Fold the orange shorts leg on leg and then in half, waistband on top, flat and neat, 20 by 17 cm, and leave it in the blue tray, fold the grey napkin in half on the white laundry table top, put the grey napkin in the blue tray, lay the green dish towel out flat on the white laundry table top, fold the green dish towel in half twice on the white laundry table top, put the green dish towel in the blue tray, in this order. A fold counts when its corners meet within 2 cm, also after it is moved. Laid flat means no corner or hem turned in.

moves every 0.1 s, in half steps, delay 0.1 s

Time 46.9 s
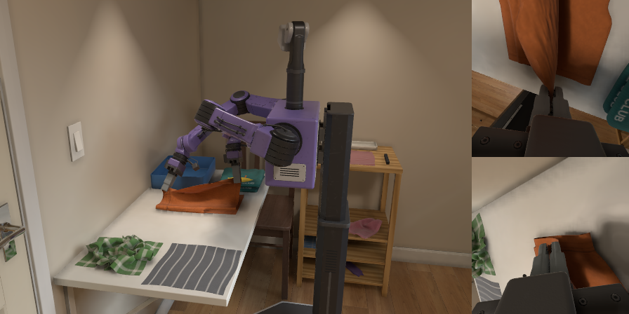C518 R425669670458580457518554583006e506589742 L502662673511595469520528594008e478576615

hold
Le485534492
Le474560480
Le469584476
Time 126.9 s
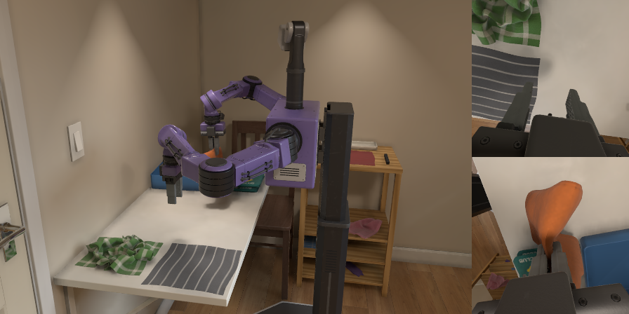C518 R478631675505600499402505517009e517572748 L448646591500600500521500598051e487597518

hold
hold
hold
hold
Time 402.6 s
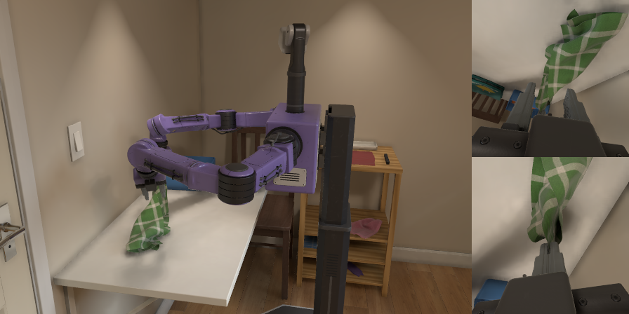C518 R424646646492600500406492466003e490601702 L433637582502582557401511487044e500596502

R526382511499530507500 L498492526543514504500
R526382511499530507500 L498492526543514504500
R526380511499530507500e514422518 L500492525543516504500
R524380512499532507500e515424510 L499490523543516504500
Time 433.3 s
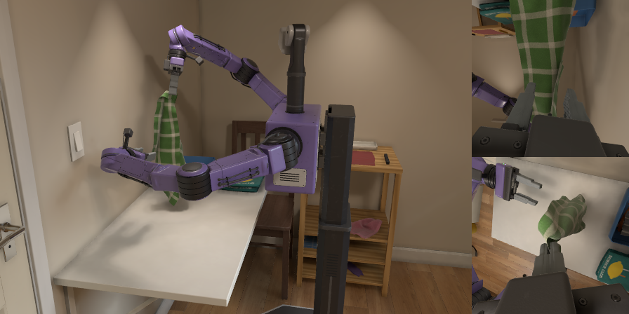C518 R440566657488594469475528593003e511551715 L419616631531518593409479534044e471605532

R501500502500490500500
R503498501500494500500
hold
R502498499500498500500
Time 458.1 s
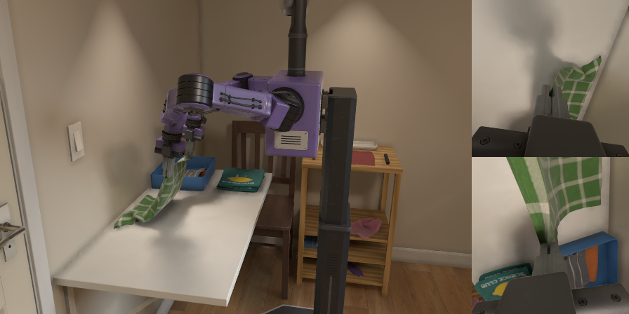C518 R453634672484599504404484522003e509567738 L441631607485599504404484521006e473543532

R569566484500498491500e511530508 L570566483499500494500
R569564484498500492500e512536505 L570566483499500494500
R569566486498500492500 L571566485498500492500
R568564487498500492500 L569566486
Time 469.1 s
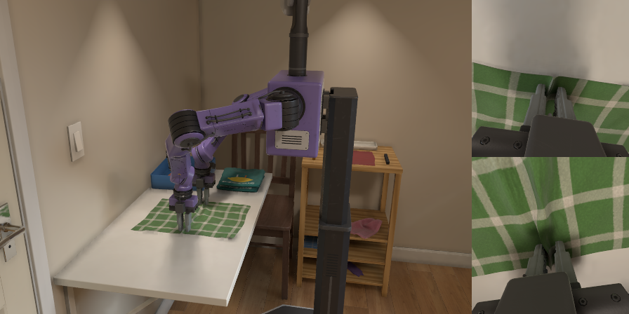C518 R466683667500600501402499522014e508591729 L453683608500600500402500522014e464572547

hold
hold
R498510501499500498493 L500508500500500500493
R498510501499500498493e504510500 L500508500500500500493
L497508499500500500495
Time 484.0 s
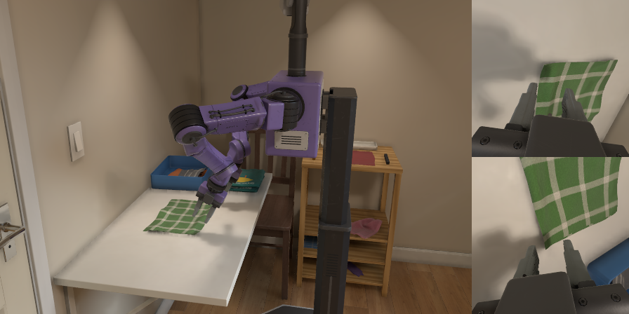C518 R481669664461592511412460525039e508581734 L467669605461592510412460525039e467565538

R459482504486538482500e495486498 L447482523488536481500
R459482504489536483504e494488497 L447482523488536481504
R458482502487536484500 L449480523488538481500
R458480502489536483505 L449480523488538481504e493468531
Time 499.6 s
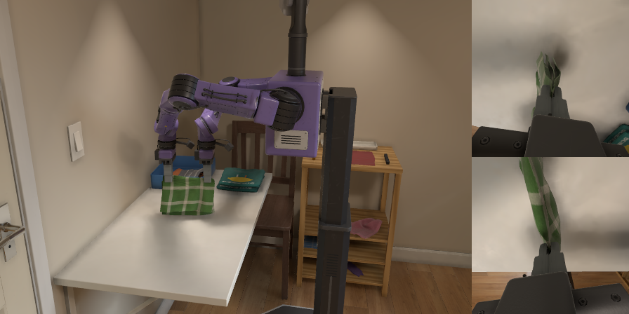C518 R473646637500600498500502600004e494570716 L436646636500600498500502600005e463549570

R530494523496456497500e519508535 L538494469497458499500e505476479
R528494524496458497500e520510534 L539494471496456497500e506478481
R526494524496458497500e519510533 L541496471495456498500
R524494524497458499500e519506531 L543494470495456498500
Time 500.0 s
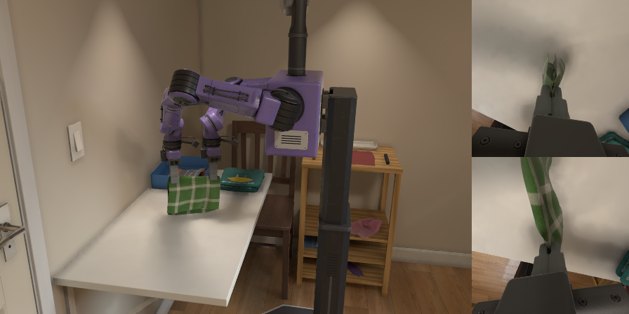C518 R478645641502600496474504597004e497571722 L443645631502600496475504597005e463545566

R523494522496458497500e518508525 L543494470495458498500
R522494520496458497500 L548494470496458497500
R527498517495458496500 L552496470495460496500
R531500515494460497500 L559498471494460497500
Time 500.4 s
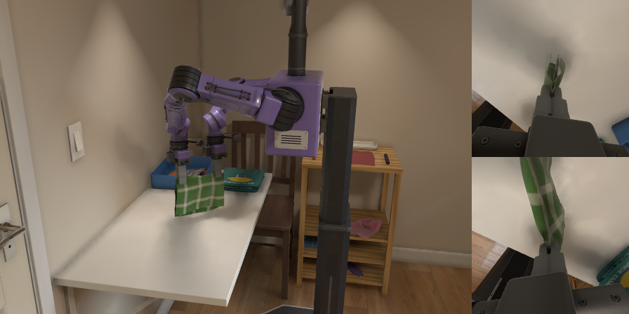C518 R482644645504600494451507587004e501572727 L450644626504600494451507587005e464542562

R536502513493462495500 L565500473493462495500
R538500512492462493500e519512524 L567502474492462493500
R537500510494462492500e516516518 L568502475491462491500
R534502509494462492500 L570502474493462490500
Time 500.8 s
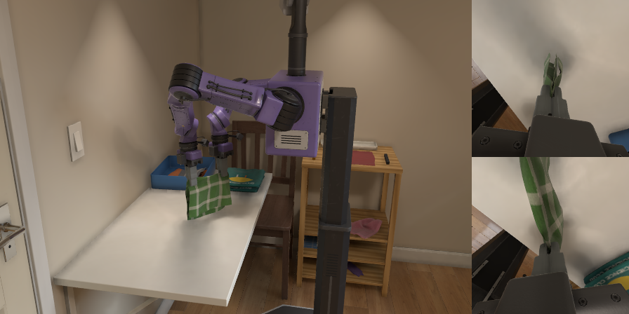C518 R488644647508599491433512573004e504573731 L461644621508599492433512574005e465540559

R531502508495462491500 L571500476494462492500
R532502506495464491500 L571500476494462492500
R532502506495464491500 L572500478494462492500
R531502504495462491500 L573502480494462489500
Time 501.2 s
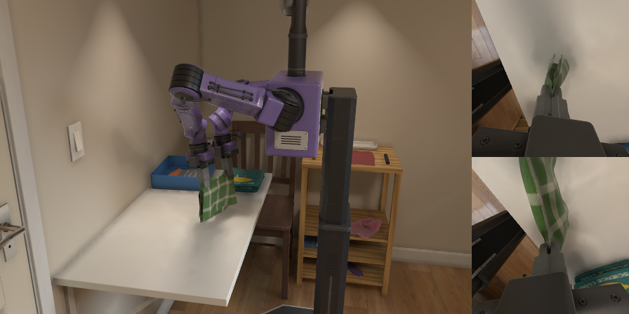C518 R494644648515598491419518556004e506575733 L473644617515598491419518557005e466540555

R531502504494462489500e505516502 L576502481494462489500
R530500502497462490500 L574502481496462488500
R528500501497462490500 L575502483497462490500
R530502500497464490500 L573502484497464490500
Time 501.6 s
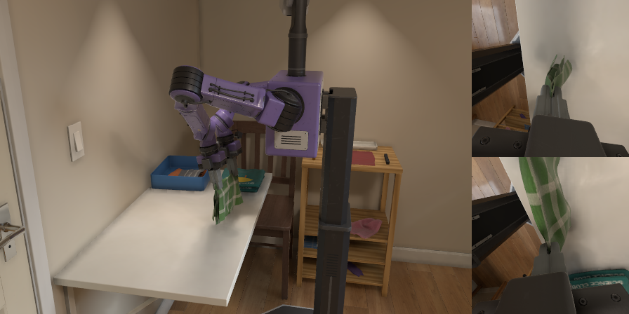C518 R499645649522597492410524536004e507577734 L486645614523597492410524537005e466541552

R534504496496474488500 L567502485497474490500
R542506494496488488500 L559504487496486488500
R545506492499496489500e502514499 L551506489496496488500
R547506491499500489500 L549506490496500488500
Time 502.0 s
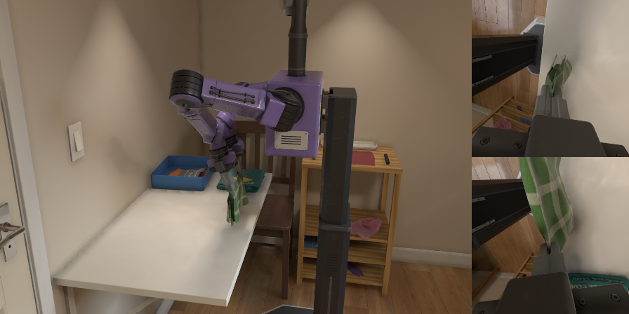C518 R505645648530595494407530523004e506578733 L497645612529595494407530523005e466543548

R547506491498500488500 L548506488498500488500
R546506489498500488500 L545506490498500488500
R532504492 L532504492
R518502495
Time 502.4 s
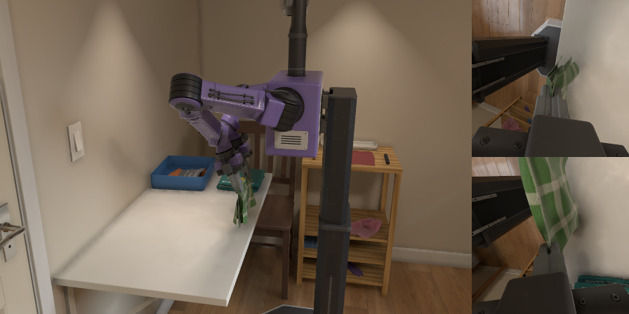C518 R513646647536593493410537523004e506580732 L505646610536593493410536523005e466546548

hold
L500500500
hold
hold
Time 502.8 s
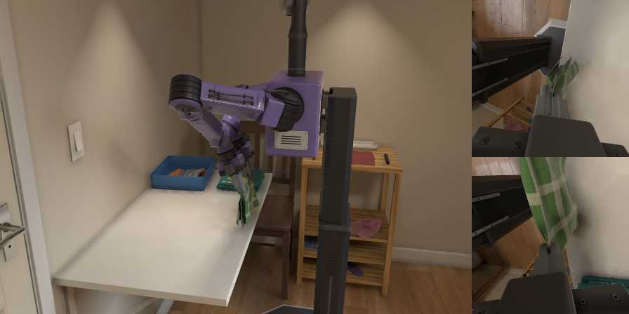C518 R514647646537593493410537523004e506580732 L506646610537593492410537523005e465547549

hold
hold
hold
hold
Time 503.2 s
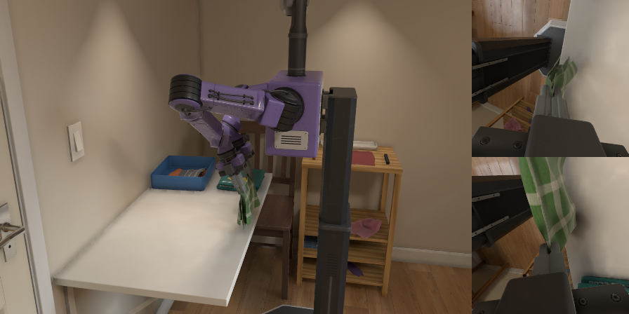C518 R514647646537593493410537523004e506580732 L506646610537593492410537523005e465547549

hold
hold
hold
hold
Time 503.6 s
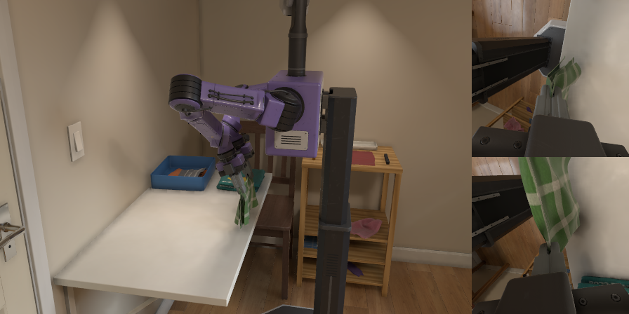C518 R514647646537593493410537523004e506580732 L506646610537593492410537523005e465547549

hold
hold
hold
hold
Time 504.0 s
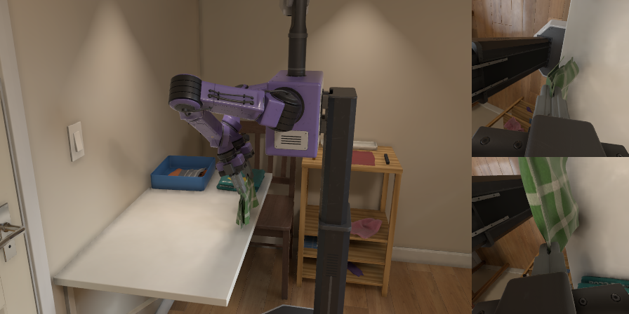C518 R514647646537593493410537523004e506580732 L506646610537593492410537523005e465547549

hold
hold
hold
hold
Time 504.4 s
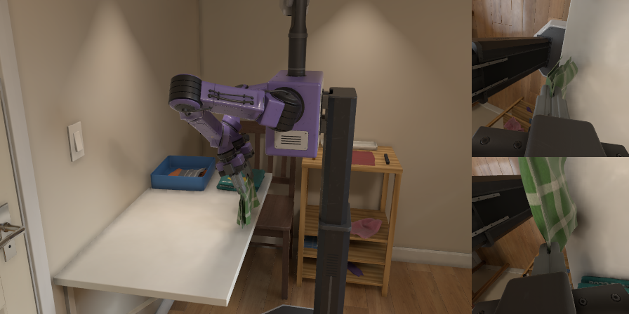C518 R514647646537593493410537523004e506580732 L506646610537593492410537523005e465547549

hold
hold
hold
hold
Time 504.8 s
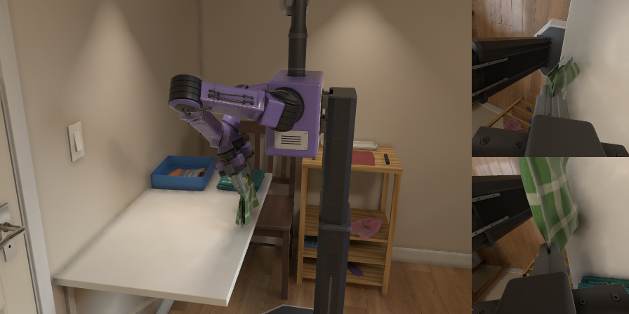C518 R514647646537593493410537523004e506580732 L506646610537593492410537523005e465547549

hold
hold
hold
hold
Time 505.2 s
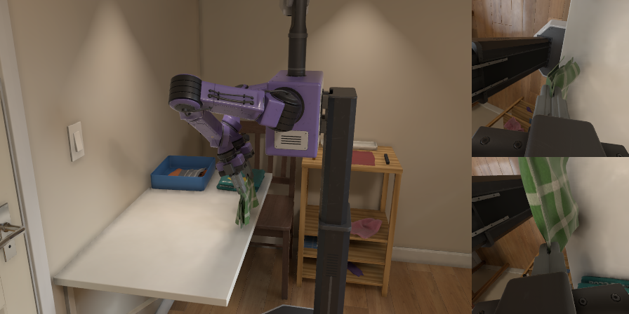C518 R514647646537593493410537523004e506580732 L506646610537593492410537523005e465547549

hold
hold
R496512502495500487500 L496512500497500486500
R490526503493500474500e510528502 L489526501493500474500
R479538507491500462500e508538494 L480538504491500462500
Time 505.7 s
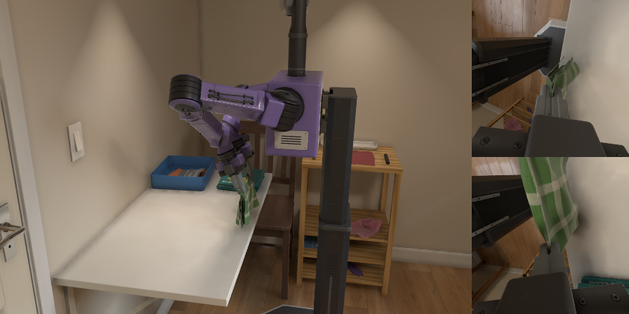C518 R514647646538592492411539522004e506581732 L506647610538592492411539523005e465547549

R468540508492500459500e501536486 L470540507490500460500
R455536510491500462500e495532478 L457536509491498462500
R447534512493500465500e489528470 L447532512492498463500
R438534515493500470500e485526463 L437534513493500470500
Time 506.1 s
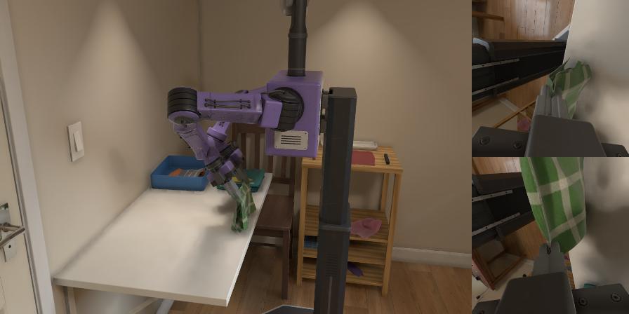C518 R509653647558581488422559520004e507587730 L501653611557581487422559520005e463557552

R431540516495500473500 L431540514495500473500
R425554517494500476500 L424554515494500476500
R423566518495500478500 L423566516495500478500
R421578517495500482500 L421578517497500481500
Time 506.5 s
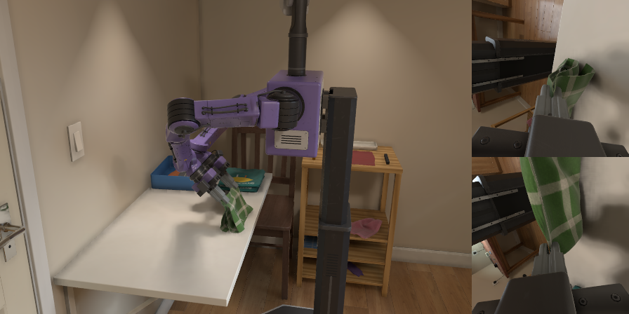C518 R498660650571569485433572517004e504591722 L490660613571569485433572517005e462566559

R422582519498500488500e482546406 L421582517497500486500
R425578517500500491500e489546397 L425578517497500490500
R434568517 L433568515
R452548512501500497500 L451548510499500498500
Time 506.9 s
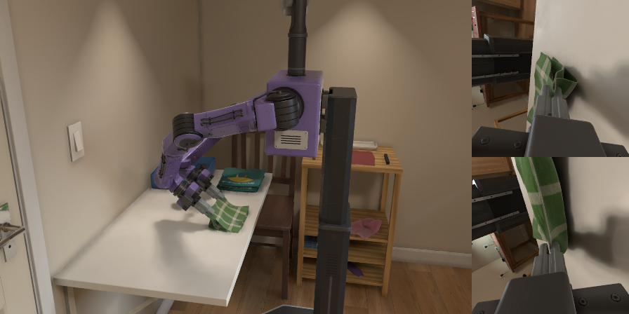C518 R485673653577561483441579516004e500598707 L477673616578561483441579515005e464581573

R468530508 L467530506
R480518504 L479518502
R484514504 L483512502
R488508504 L489508501
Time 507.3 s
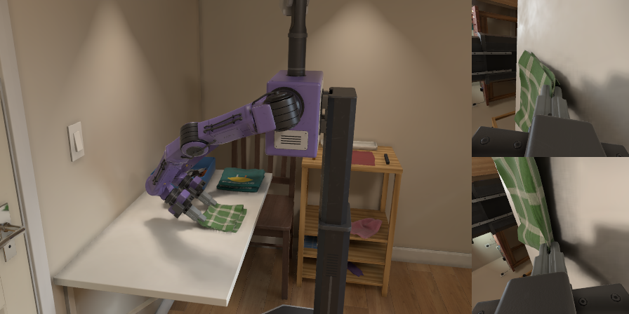C518 R478680654579559483443580515004e499602693 L470680618578560484442580515005e468589581

L494504501
hold
hold
hold
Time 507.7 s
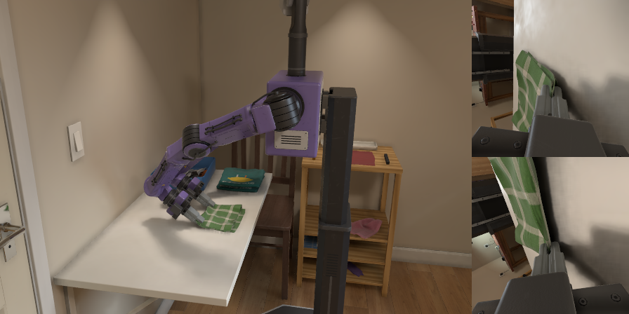C518 R476681655578560483442580516004e499602690 L468681618578560483442580515005e469591583

R516482496501500502500 L516480496501502502500
R535460493500500504500 L534460491500502504500
R555436489501498511500 L554434487501500511500
R568420487504500516500e514452633 L567420485503500514500
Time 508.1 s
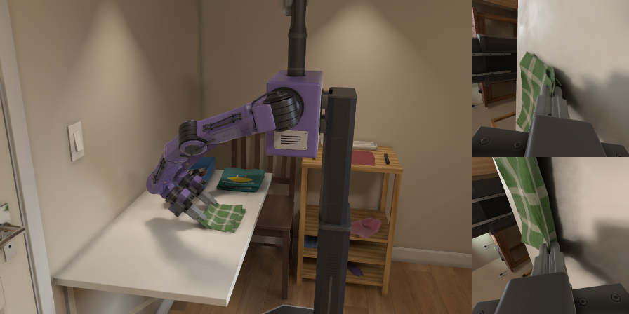C518 R479677654577561483441579516004e499601697 L471677617577562483440579516005e466587580

R577410484504500520500e520448623 L576408485506498520500
R581404482506500524500e526446609 L581404482506500524500e488392409
R581406482505500527500 L579406483506500529500e497394418
R577412484507500530500 L575412483507500530500e507402428
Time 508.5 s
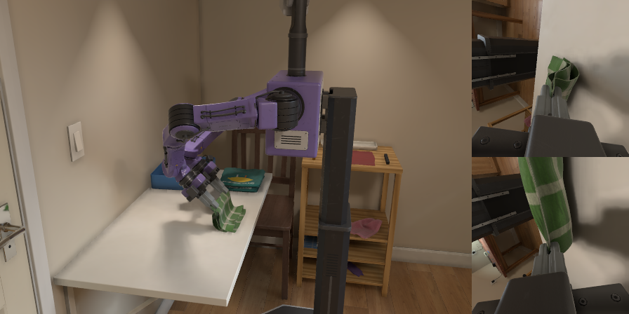C518 R490665652570570485432571518004e502592718 L482664615570570485432572518005e462570563

R571424485506500533500 L571424485509498534500e514412436
R569438486508500537500 L569438484508500537500
R567464485508500537500 L568464482508500537500
R569492486507500535500 L568494482507500535500
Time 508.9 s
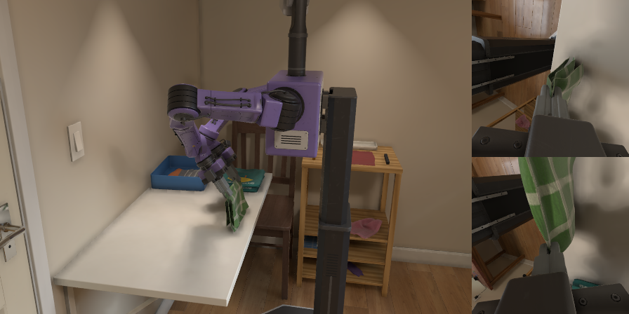C518 R503650649552585489418553521004e505584729 L495650612552585489418553521005e463554552

R571512485507500530500e506502508 L571512485507500530500
R571518485507500526500e504514498 L571518485505500527500
R565518486505500518500e500514496 L565518486505500518500
R557518488e501518493 L554516487
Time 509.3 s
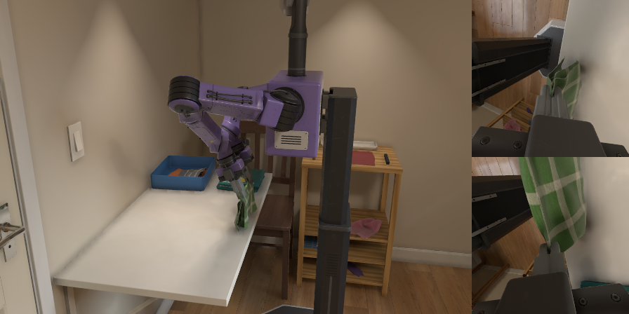C518 R515652646536593493410537523004e507583732 L507652609536593492410537523005e464548552

R549518490 L548516488
R545518490 L542516489
R530512493 L532514492
hold
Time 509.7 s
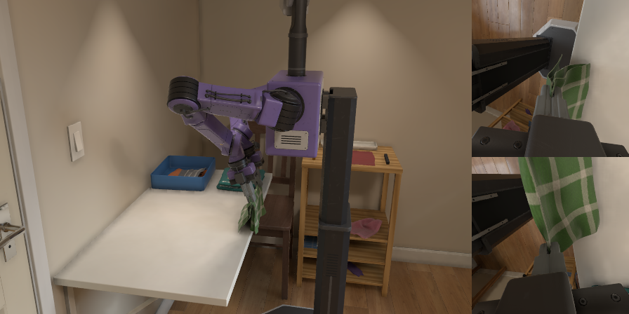C518 R524655644533594493409534523004e507585730 L516654607534594493409535523005e463549555

hold
hold
hold
R500500500
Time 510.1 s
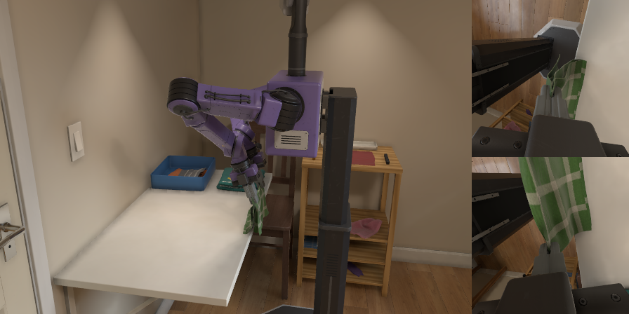C518 R525655644534594493409534523004e506586730 L517655607534594493409535523005e463550556

hold
hold
hold
hold
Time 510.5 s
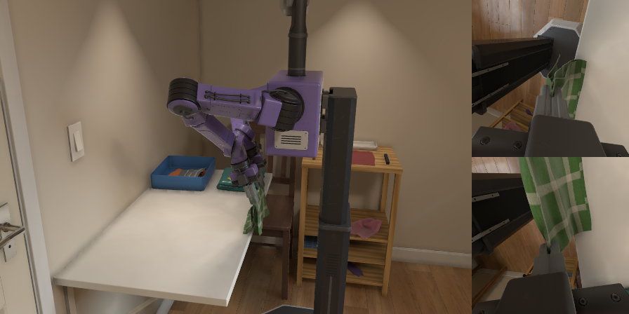C518 R525655644534594493409534523004e506586730 L517655607534594493409535523005e463550556

hold
hold
hold
hold
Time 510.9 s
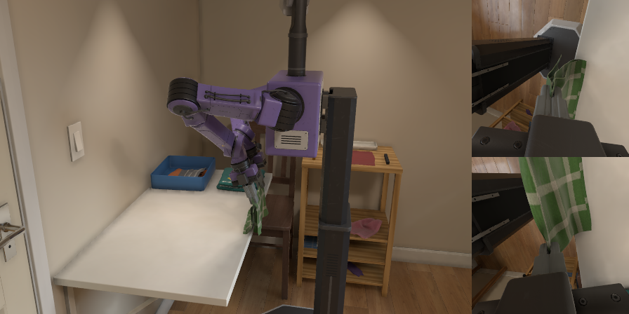C518 R525655644534594493409534523004e506586730 L517655607534594493409535523005e463550556

hold
hold
hold
hold
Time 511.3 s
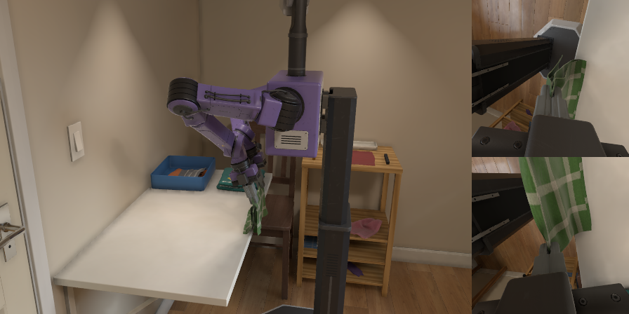C518 R525655644534594493409534523004e506586730 L517655607534594493409535523005e463550556

hold
hold
R497508508 L497508506
R493516517 L490516516
R487518532 L485516533
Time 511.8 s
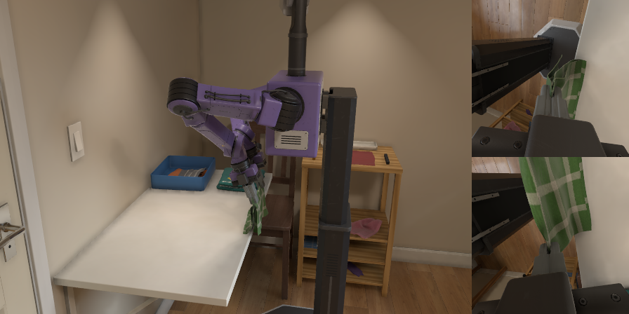C518 R525655644534594493409534523004e507586730 L517655607534594493409535523005e463551556

R483512545 L483510545
R480504556e539488549 L481504555
R480500560 L481500558
R479500559 L478498557
